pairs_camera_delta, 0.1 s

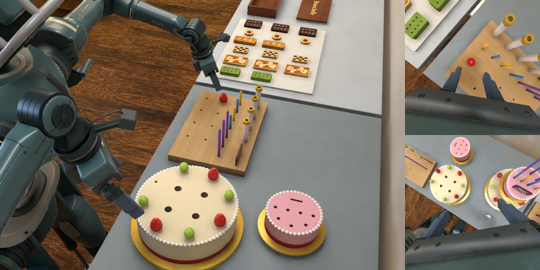R -134 88 770, 37 57 73, 43 59 -68, 110. L 45 -177 1508, 34 66 67, 20 65 -74, 50. Base. Camera 1822, 0 -75 -66

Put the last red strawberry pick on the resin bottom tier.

R: position x=+0 y=+0 z=+0 | L: position x=+9 y=+11 z=+19 rotation rx=+0.2 ry=-0.4 rz=-0.3 | base forward=+0 left=+0 turn_left=+0.0
